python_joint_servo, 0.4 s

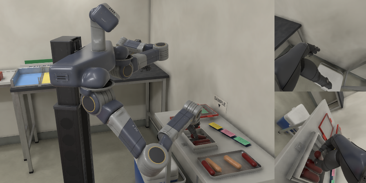R joints 26 58 -76 92 75 -63 -64, 471 47 43, 41 14 -90, -35 94 -2, 10, tips 15 29 124, 15 62 125, 7 45 63, -10 43 56, -22 42 51. L joints 53 100 86 92 -61 -111 -57, 165 626 201, 45 -30 -84, -37 -92 13, 96, tips 15 12 123, 21 -106 124, 4 -106 125, -13 -107 122, -28 -104 102. Torso joints 521. Base. Camera 361 -1078 694, -14 92 -36, 99 14 -1
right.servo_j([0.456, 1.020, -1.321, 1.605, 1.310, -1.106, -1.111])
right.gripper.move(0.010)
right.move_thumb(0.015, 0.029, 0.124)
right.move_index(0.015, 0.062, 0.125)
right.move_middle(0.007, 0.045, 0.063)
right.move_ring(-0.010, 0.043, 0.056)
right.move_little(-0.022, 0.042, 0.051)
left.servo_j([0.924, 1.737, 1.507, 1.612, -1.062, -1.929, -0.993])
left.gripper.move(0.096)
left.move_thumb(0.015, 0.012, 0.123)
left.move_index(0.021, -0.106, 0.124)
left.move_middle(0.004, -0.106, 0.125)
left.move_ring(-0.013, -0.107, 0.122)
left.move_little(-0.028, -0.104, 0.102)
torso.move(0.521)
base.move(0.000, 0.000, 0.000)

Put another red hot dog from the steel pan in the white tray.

right.gripper.move(0.013)
right.move_thumb(0.015, 0.026, 0.124)
right.move_index(0.015, 0.065, 0.125)
right.move_ring(-0.011, 0.044, 0.055)
right.move_little(-0.021, 0.041, 0.051)
